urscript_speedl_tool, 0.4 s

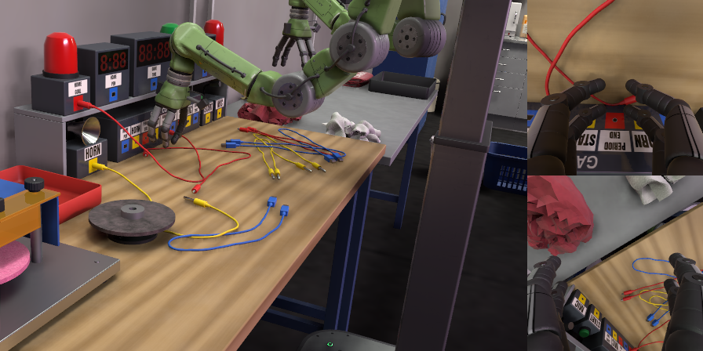R 122 273 1912, 0 100 0, 62 0 -78, 126, tips 18 -74 147, 18 74 147, -18 74 147, -18 -74 147. L -214 416 1452, -20 98 8, -35 0 -94, 24, tips 18 20 147, 18 -20 147, -18 -19 147, -18 20 147. Base. Camera 461, 3 32 95, 100 -9 0

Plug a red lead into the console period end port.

speedl(in_tool([0.000, 0.000, 0.000, 0.00, 0.00, 0.00]), a=5) # right
rq_move(0) # right
set_thumb([0.000, 0.000, 0.000]) # right
set_index([0.000, 0.000, 0.000]) # right
set_middle([0.000, 0.000, 0.000]) # right
set_ring([0.000, 0.000, 0.000]) # right
speedl(in_tool([0.099, -0.139, -0.073, -0.08, 0.36, -0.64]), a=5) # left
rq_move(207) # left
set_thumb([0.000, 0.000, 0.000]) # left
set_index([0.000, 0.000, 0.000]) # left
set_middle([0.000, 0.000, 0.000]) # left
set_ring([0.000, 0.000, 0.000]) # left
set_base([0.000, 0.000, 0.000])
